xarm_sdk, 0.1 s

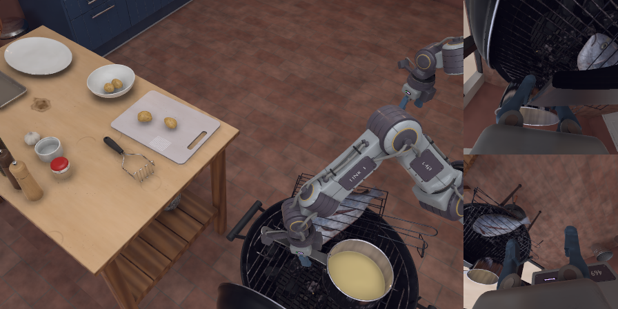R 308 46 1103, 0 0 -100, 0 -100 0, 72. L 143 522 960, -21 -18 -96, 65 -76 0, 17. Base. Camera -156 928 1908, 55 -34 -76, -52 -85 0
right.set_servo_cartesian([308.5, 46.1, 1103.4, 180.0, 0.0, 0.0])
right.set_gripper_position(850)
left.set_servo_cartesian([143.3, 522.2, 959.6, -179.9, 15.8, 40.6])
left.set_gripper_position(206)
base.move(0.0, 0.0, 0.0)

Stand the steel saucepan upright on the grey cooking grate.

right.set_servo_cartesian([308.3, 46.3, 1103.4, 180.0, 0.0, 0.0])
left.set_servo_cartesian([144.8, 527.3, 945.4, -179.9, 17.4, 40.6])
left.set_gripper_position(0)
